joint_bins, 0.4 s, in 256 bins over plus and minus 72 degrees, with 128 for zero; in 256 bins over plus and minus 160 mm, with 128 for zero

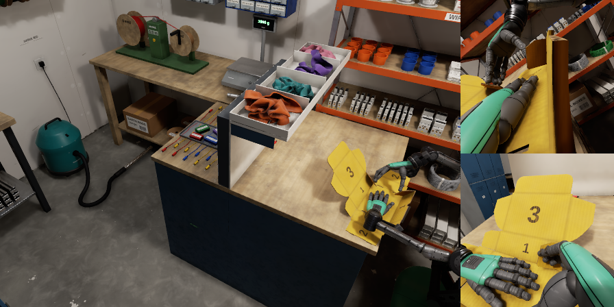R joints 4 14 -14 115 33 -61 35, 464 -45 917, 2 66 -75, 100 -2 1, 94, tips 16 -5 124, 21 107 124, 4 102 125, -13 103 122, -28 102 104. L joints 29 21 -31 67 96 -72 -86, 459 50 806, -6 -45 -89, -3 89 -45, 30, tips 56 -104 75, 26 -143 96, 4 -154 101, -17 -145 97, -40 -123 83. Torso joints 319. Base. Camera 532 1271 1982, 39 -67 -63, -86 -51 1

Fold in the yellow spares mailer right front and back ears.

126 132 132 130 134 128 126 250 128 128 128 128 128 128 128 128 128 128 128 128 128 128 128 128 128 128 128 128 128 128 76 128 128 128 127 128 129 128 129 129 128 128 128 128 129 129 128 128 128 128
